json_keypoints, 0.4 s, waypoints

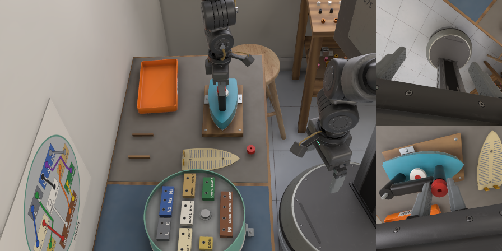R 453 -229 925, 0 0 -100, 31 95 0, 27. L 347 202 1052, 0 0 -100, 0 -100 0, 110. Base. Camera 712 675 1930, -9 -62 -78, -96 27 -10
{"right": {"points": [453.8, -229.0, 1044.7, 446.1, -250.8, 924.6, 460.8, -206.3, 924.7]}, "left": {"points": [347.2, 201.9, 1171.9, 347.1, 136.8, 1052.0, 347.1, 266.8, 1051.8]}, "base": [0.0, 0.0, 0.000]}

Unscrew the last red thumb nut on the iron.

{"right": {"points": [453.6, -229.5, 1044.5, 435.5, -252.7, 924.5, 471.9, -205.9, 924.6]}, "left": {"points": [347.4, 201.6, 1172.0, 347.3, 136.5, 1052.1, 347.3, 266.5, 1052.0]}, "base": [0.2, 0.0, 0.000]}
